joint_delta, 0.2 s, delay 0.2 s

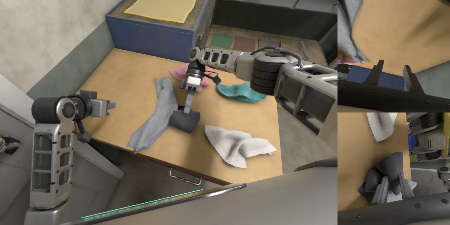R joints 64 18 -92 36 121 -103 -50, 411 -147 852, -71 37 -60, -55 23 80, 26. L joints 2 5 -9 119 12 -81 -7, 460 146 906, 60 -23 -77, 35 94 0, 46. Torso joints 480. Base. Head -12 57. Camera 108 -14 1339, 53 -11 -84, -20 -98 0

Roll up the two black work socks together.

R510484503459497477483500 B500500500 E501500
